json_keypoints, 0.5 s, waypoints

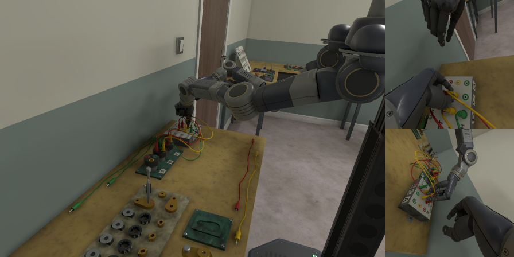R 641 -257 960, 57 19 -80, 13 94 32, 8, tips 15 30 124, 15 63 125, 6 44 74, -10 40 66, -21 39 59. L 633 -130 879, -8 -8 -99, -57 82 -2, 0, tips 15 -40 124, 16 -58 125, 7 -45 64, -10 -42 57, -22 -41 52. Base. Camera 267 914 1333, 28 -87 -40, -94 -33 6
{"right": {"points": [572.7, -279.7, 1055.8, 639.1, -270.2, 955.4, 642.9, -243.6, 964.4], "thumb": [14.6, 30.0, 124.5], "index": [15.4, 62.7, 125.3], "middle": [6.2, 43.9, 73.8], "ring": [-10.2, 40.0, 66.0], "little": [-21.2, 39.2, 59.4]}, "left": {"points": [641.8, -120.7, 998.4, 627.0, -121.5, 878.9, 638.4, -137.9, 879.3], "thumb": [14.5, -39.6, 123.7], "index": [16.4, -58.0, 125.3], "middle": [6.9, -44.7, 64.4], "ring": [-9.6, -42.3, 57.3], "little": [-21.5, -40.7, 52.4]}, "base": [0.0, 0.0, 0.000]}

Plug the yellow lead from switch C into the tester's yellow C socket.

{"right": {"points": [573.9, -279.6, 1055.3, 640.3, -270.3, 954.7, 644.1, -243.2, 963.9], "thumb": [14.7, 29.9, 124.5], "index": [15.3, 62.6, 125.2], "middle": [5.8, 44.0, 73.0], "ring": [-10.3, 41.1, 64.8], "little": [-20.8, 39.3, 59.4]}, "left": {"points": [639.8, -116.2, 982.3, 623.7, -114.3, 862.9, 635.7, -131.5, 862.9], "thumb": [15.5, -44.9, 122.2], "index": [17.1, -51.5, 123.6], "ring": [-9.7, -42.5, 57.2], "little": [-21.2, -40.7, 52.4]}, "base": [-0.6, 0.4, 0.000]}
